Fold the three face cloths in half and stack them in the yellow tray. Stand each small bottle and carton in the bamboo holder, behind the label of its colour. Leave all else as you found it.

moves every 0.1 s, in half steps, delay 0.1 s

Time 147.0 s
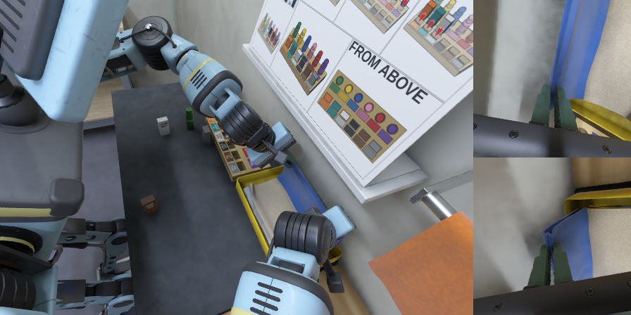C550 R566631309561570537434571476007e493594222 L549629355570570510433570476008e456579404

R500510500 L502510501
R494508498 L494508498
R489506495 L489506498
R487506494 L488506497
R489508495 L486508496
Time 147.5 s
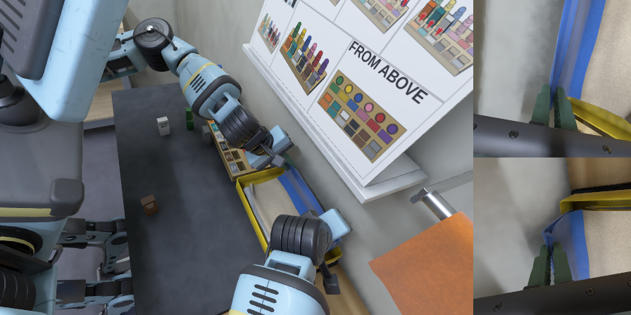C550 R564634308561570537434571476007e492595221 L548632355571570510433571477008e456580405

R489510495500502500500 L486510496499500502500
R487512494499502502500 L486512496
R484514495498500503500 L486514496500498504500
R485516493 L484516495500498504500
R485518493501500503500 L484516495500500504500
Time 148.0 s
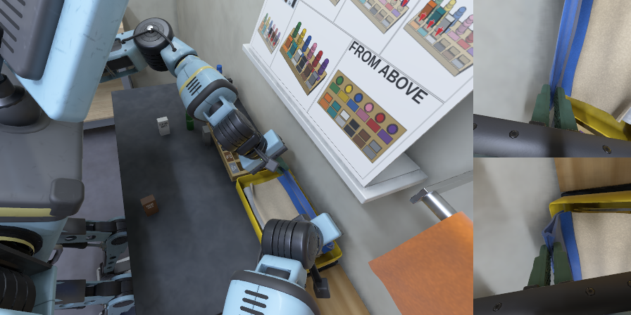C550 R561637307560571536432570476007e491596219 L544635354569571510432569476008e456581406

R484518495500500504500 L483518496500500504500
R484516495498500503500e496496495 L483518496498500503500e501504503
R484514495498500503500 L484516495498500503500e499500502
R485514493498500503500 L484514495500500504500
R485516493500500504500 L484516495500500504500
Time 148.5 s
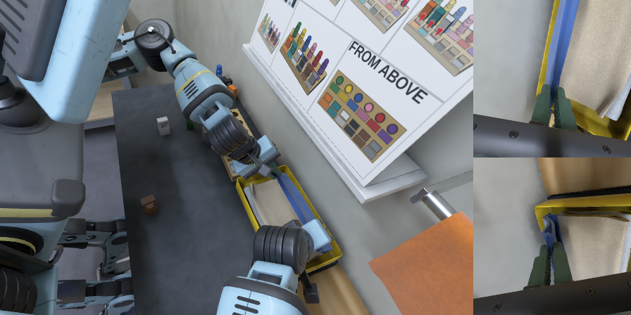C550 R556641305558574535430567475007e490597217 L540640352567574509430567475008e456582407

R485518493498500506500 L484518495498500506500
R484518495497500508500 L484518495497500508500
R484518495496500509500 L484518495496500509500
R484518495495500511500 L484518495495500511500
R484520495494500513500 L484518495496500514500
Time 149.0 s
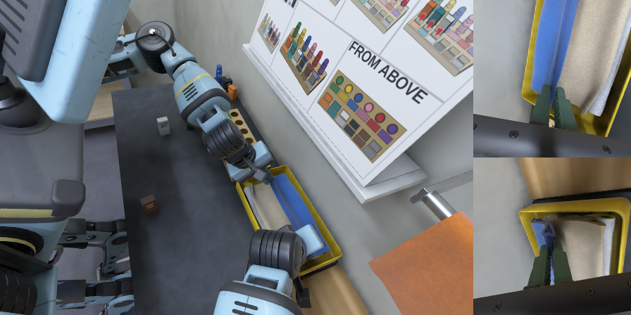C550 R552646304552578534425561473007e489598216 L535645351561579507425561474008e456583407

R485520493495500516500 L484518495495500516500
R485520493495500516500 L484520495495500516500
R484518495494500513500 L484520495496500514500
R484516495495500511500 L484516495497500512500
R487514494496500509500 L486512496497500508500
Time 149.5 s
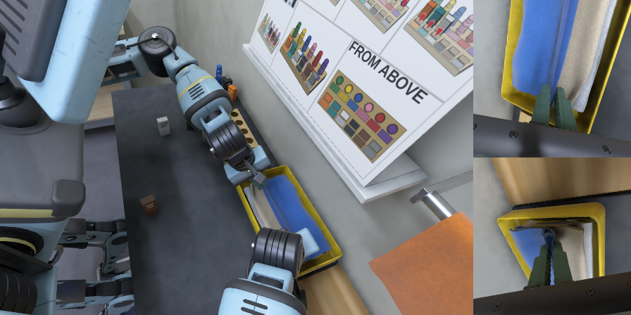C550 R548651302542586530418550471007e490598217 L531650349550586503418549471008e457586408

R487510494497500508500 L486510496498500506500
R485508493498500506500 L485508497498498506500
R487506494498502503500 L486506496
R487506494498502503500 L486506496500500504500
R491506496498500503500 L489506498
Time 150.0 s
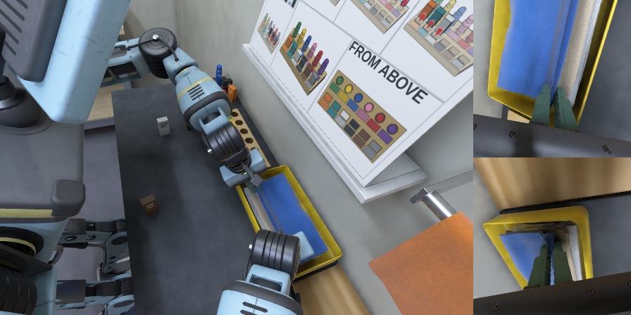C550 R544654301537588528416545470006e490599217 L527652348546589502416544470008e457587408

R494504498e500494500 L492504497499500502500
R497502498499500502500e501490503 L496502500499500502500
Re501494503
hold
hold
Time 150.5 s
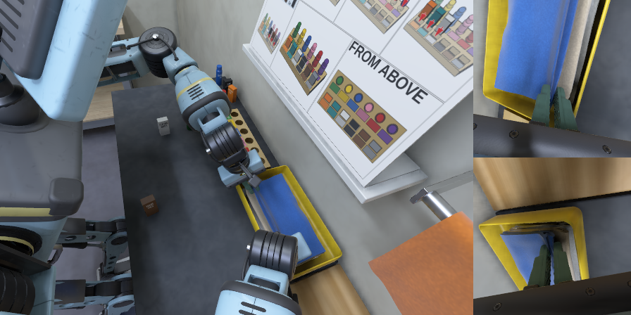C550 R543655300536589527415544470006e489598216 L526653347545589501415543470008e457587408

hold
R502496501 L502496501
R504492500 L505494503
R508488503500500500500 L509488504501498498500
R512484503 L512482503502498497500
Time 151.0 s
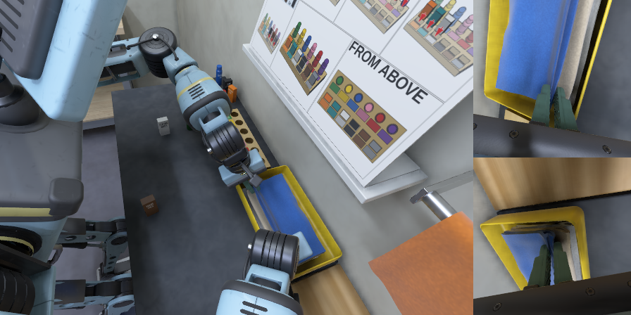C550 R543653301536589527415544470006e489597217 L527652348545589501415543470008e457587408

R516480505501500498500 L516480505502500497500
R516478505502500497500 L516478505502500497500
R517478506500500496500 L517478506502500494500
R517478506502500494500 L519478507503500492500
R519476507503500492500 L521476509503500492500
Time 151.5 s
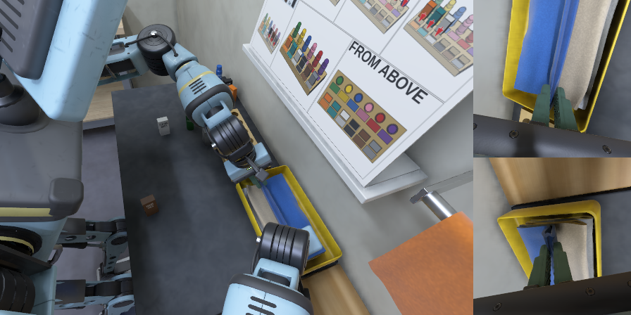C550 R548648302539588529417547470006e490596218 L531646349549587503417547471008e457585407

R520476506503500492500 L520474506503500492500
R520476506503500492500 L520476506504500491500
R522476507504500491500 L519476507504500491500
R521476509504500491500 L519476507503500492500
R519476507504500491500 L521476509503500492500
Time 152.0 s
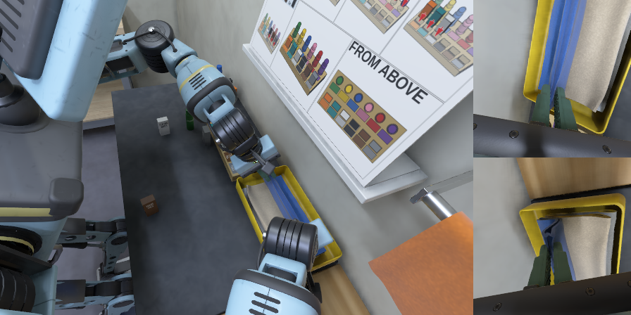C550 R553641304546583531421554472006e491595219 L536639351555583505421554472008e456582407

R520476506503500492500 L521478509503500492500
R520478506502500494500 L519478507503500492500
R519480507502500494500 L519478507503500495500
R517480506502500494500 L519480507502500497500
R517480506 L517482506500500496500
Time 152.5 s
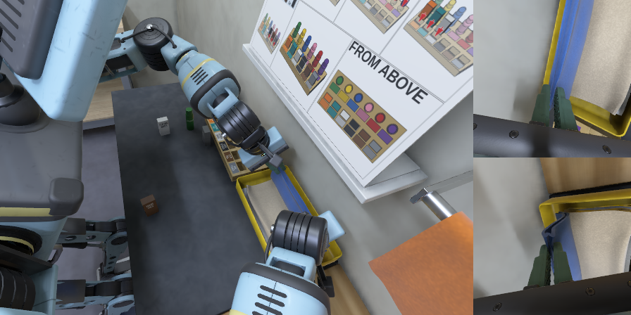C550 R559635306551580533424559473007e492594221 L542633353560580507424560474008e456580406

R518480505502500497500 L517482506500500496500
R519482507502500494500 L517482506502500497500
R519486507 L520484506502498497500
R520490506502500497500 L520488506502500497500
R520492506 L520494506500500496500
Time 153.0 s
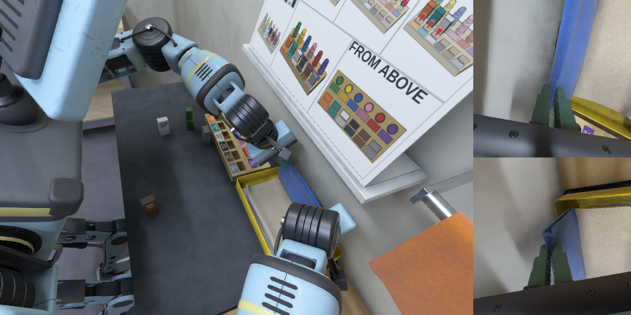C550 R564631308553578534426562473007e494593224 L547629355563578508426562474008e457580404

R519496507500500496500 L519496507
R517498506e506492513 L516498508501500498500e500502496
R514500504 L514500504501500498500
R509498504 L511500502
L504500500501500498500
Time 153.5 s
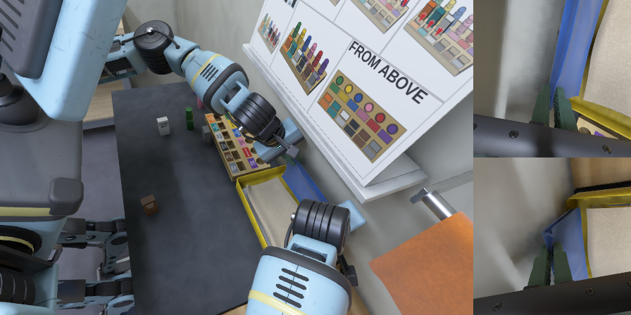C550 R568630309555577534427564474007e495592227 L551628356564576508427564474008e457580402

hold
hold
hold
hold
hold
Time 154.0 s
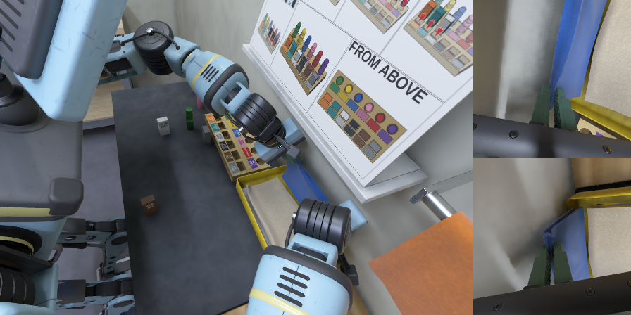C550 R569630310555576534428564474007e495592227 L552628356565576509428564474008e457581402

hold
hold
hold
hold
hold
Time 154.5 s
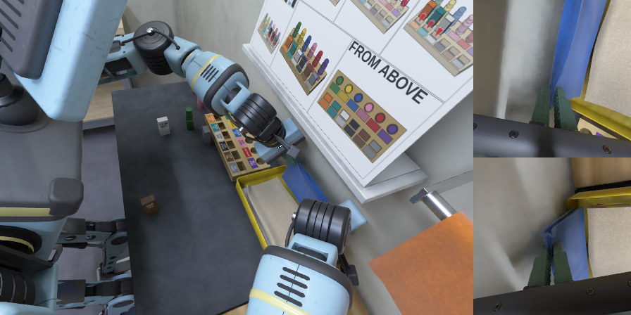C550 R569630310555576534428564474007e495592227 L552628356565576509428564474008e457581402

hold
hold
hold
hold
hold
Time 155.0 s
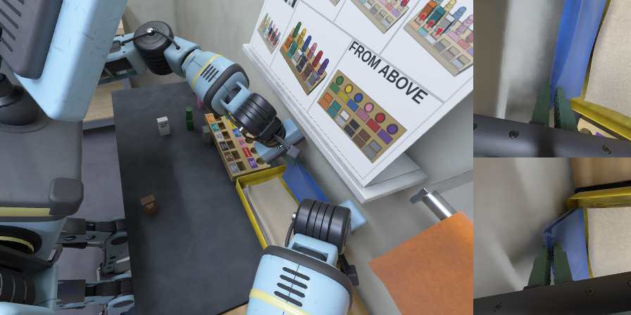C550 R569630310555576534428564474007e495592227 L552628356565576509428564474008e457581402

hold
hold
hold
R498498499501500498500 L497498501
R495494497 L494494498501500498500
R489490495502502497500 L491488496500500496500
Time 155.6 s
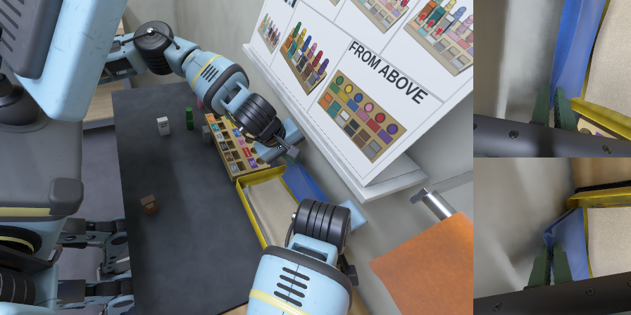C550 R568630310555576534428564474007e495592227 L552628356564576509428564474008e457580402

R484486495503502495500 L486486496500500496500
R481480493503500492500 L480482494502500494500
R477476492503500492500 L475478494502500494500
R473478497503500492500 L474478500503500495500
R474480507502500494500 L473480509503500495500
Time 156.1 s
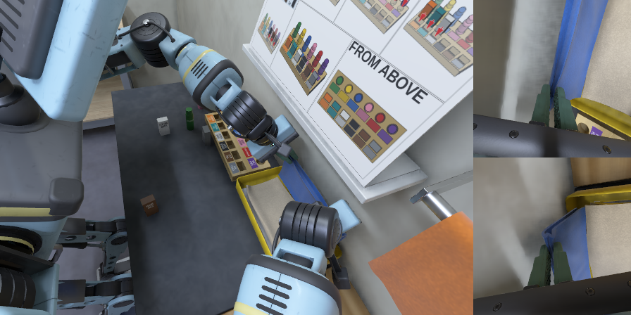C550 R564625308559573536431568476007e492591222 L547624355568573509431568475008e455576405

R474486519502500497500 L473486523
R475490531502500497500 L474490533501500498500
R475494546 L474494545
R474498555 L474500555e471490553
R474500559e519486541 L474502562500500500500e467490555
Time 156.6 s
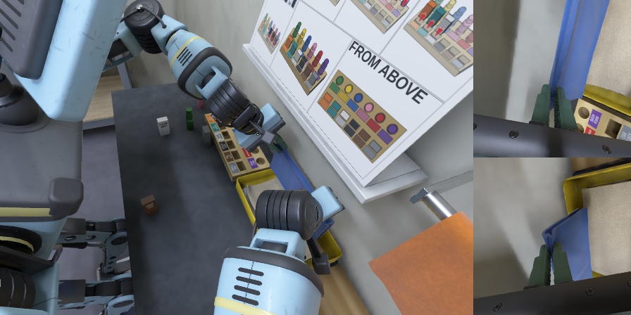C550 R557622315561570537433571477007e493590224 L540620362570570510433570476008e451572414

R474500559 L474500559
R474498559 L473498561
R474500559 L474500559500500500500
R474500559 L474500559
R474500559 L474500559
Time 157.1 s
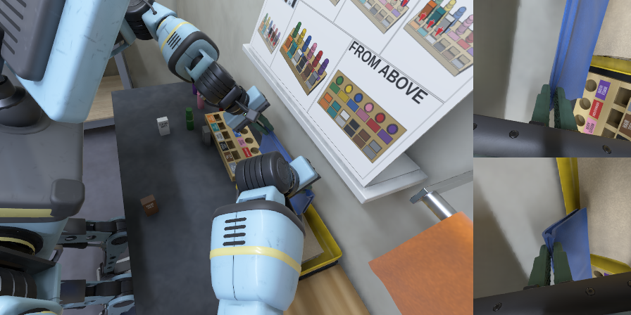C550 R549622331561570537433571477007e499587236 L533620378571570510433571476008e441571429

R475500560e513488554 L475500560
R475500560e511486560 L475500560
R474498559e510490559 L474500559
R474500559e508494558 L473500561
R474500559e505494558 L474502559e455502537
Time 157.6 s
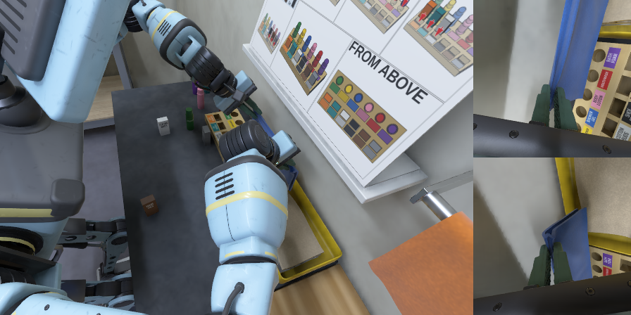C550 R542622348561570537433571477006e502585251 L526620395571570510433571477008e430573442

R474500559 L474502559
R474498559 L474498559
R474500559 L474500559
R475500558 L475500558
R476500556 L479500555
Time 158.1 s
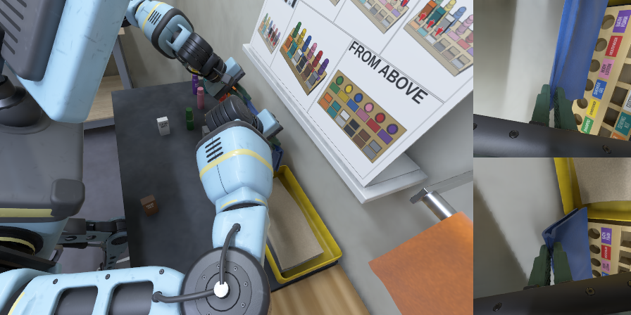C550 R535622364561570537433571477006e503584267 L518620412571570510433571477008e418575452

R479500548 L481500547e460506522
R483498537 L483500537e469504515
R488498526 L488500526e476502511
R494500517 L493500515
L497498508
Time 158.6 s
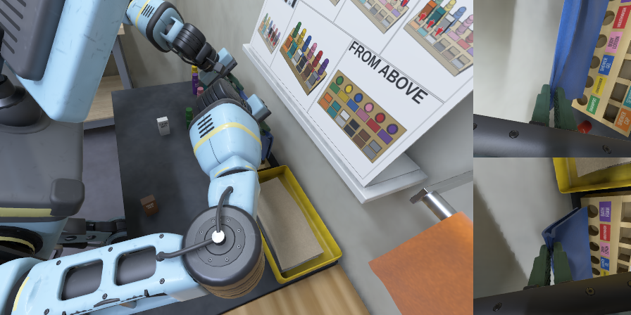C550 R530622376561570537433571477006e502583279 L513620423571570510433571477008e408577458

hold
hold
hold
hold
hold
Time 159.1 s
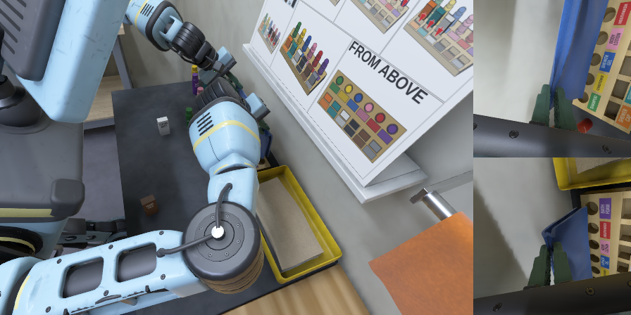C550 R530622377561570537433571477006e502583280 L513620424570570511433571477008e407577458

L500500500498500499500
hold
hold
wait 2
R502498494 L503500492
R505498484 L505500484
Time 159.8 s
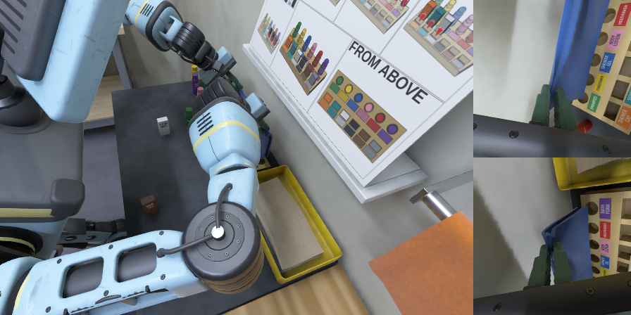C550 R530622377561570537433571477006e502583280 L513620424571570510433571476008e407577458

R512500470 L511500472
R517500459 L517500459
R521500449e504496453 L521500449
R523500441 L522500443
R523500439 L523500441
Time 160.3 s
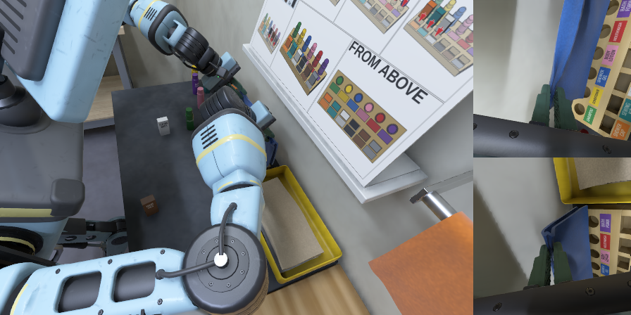C550 R533622368561570537434571477006e503583271 L517620415571570510433571476008e414576454

R523502439 L525500440e547482464
R525500440 L525500440
R526500438 L523498439
R525500440 L522500440
R523500441 L523498441
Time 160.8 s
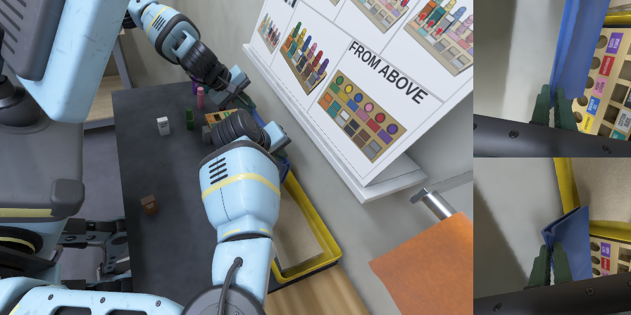C550 R540622351561570537433571477006e503585254 L523620398571570510434571476008e427573445

R523500439e488502445 L525500440
R525500440e485498445 L525500440
R525500440e484502447 L523500441
R525500440e484512447 L525500440
R525498440e483512449 L525498440
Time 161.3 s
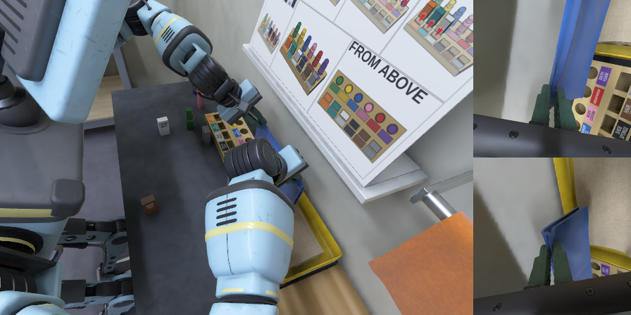C550 R546622335561570537433571477006e499586238 L530620382571570510433571476008e439572433

R523500439e482508455 L523498441
R523500439 L523498441
R525500440 L523500439
R524500444 L525500442e527496444
R525504447498502499500 L525504447
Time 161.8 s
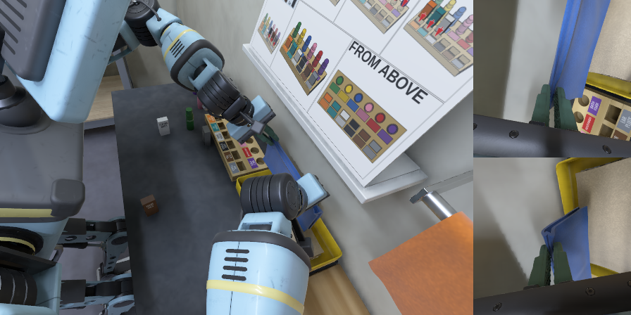C550 R553622318561570537433571477006e494589225 L536619365571570510433571476008e448572419

R524506459499502502500 L523504460502500501500
R526510471 L524510470501500503500
R524516485498500503500 L526514486498500503500
R525518495498500503500 L525516495498500503500
R523516501498500503500 L523516501498500503500
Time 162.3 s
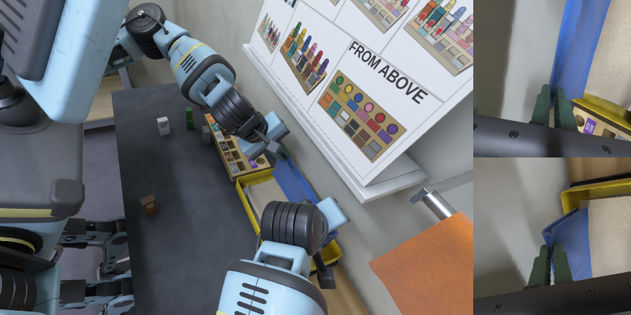C550 R559624308560572536432569476006e491591220 L543622355569572510432569476008e454574407

R523514501498500503500 L523514501498500503500
R522512502500500504500 L522512502
R520510506 L520510506501500503500
R519506507499500502500 L519506507501500503500
R517506506498500503500e508494517 L517506506498500503500
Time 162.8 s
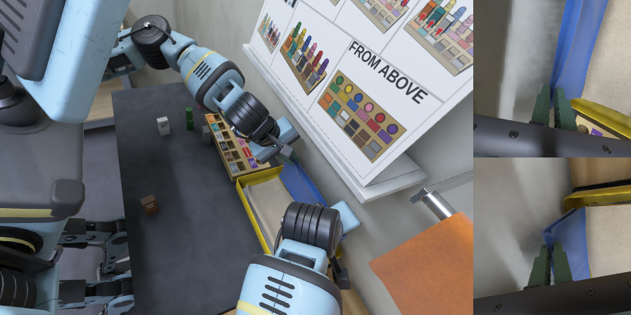C550 R566628308557574535429566475006e494592224 L549626355566574509429566475008e456578403

R514508504e506492513 L514508504
R512508503e505500508 L511508502
R506512502 L506512502
R502512501 L503514502
R500514500 L502514501
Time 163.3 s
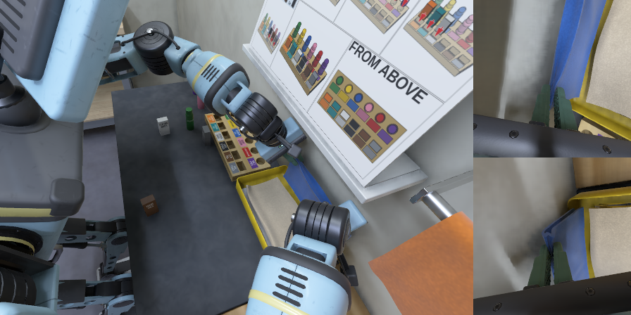C550 R569630310556575534428565475007e495592227 L553628356565575508428565474008e457581401

R500512500 L500510500
R500508500 L498508499
R500504500
R500502500499500502500 L500502500
hold
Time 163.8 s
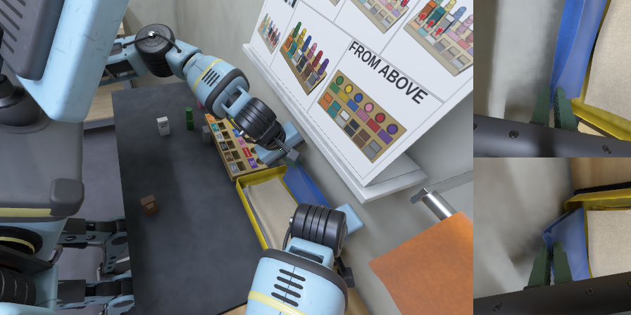C550 R569633310556575534428565475007e495593227 L553631356565575508428565474008e458582402

hold
hold
hold
hold
hold
